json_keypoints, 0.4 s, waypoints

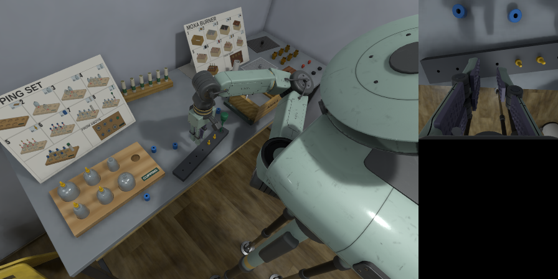R 532 14 931, 1 1 -100, 5 -100 -1, 23. Base. Camera 164 408 1610, 39 -48 -79, -68 -73 11
{"arm": {"points": [531.0, 12.9, 1051.0, 530.7, 35.1, 931.1, 532.8, -7.5, 930.8]}, "base": [0.0, 0.0, 0.000]}

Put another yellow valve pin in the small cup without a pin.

{"arm": {"points": [524.4, -44.6, 1016.0, 523.8, -23.1, 896.0, 525.9, -65.7, 895.9]}}
